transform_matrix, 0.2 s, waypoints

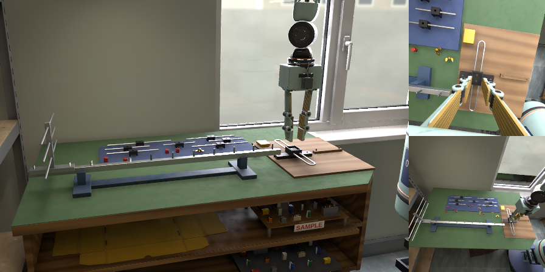R 411 -273 898, 0 0 -100, -100 -2 0, 33. Base. Camera 1046 933 1293, -23 -93 -29, -97 24 0
matrix: 0.025 -1.000 0.002 0.411 -1.000 -0.025 -0.001 -0.273 0.001 -0.002 -1.000 0.898; gripper: 0.033
base: 0.000 0.000 0.000

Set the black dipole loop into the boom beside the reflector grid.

gripper: 0.056
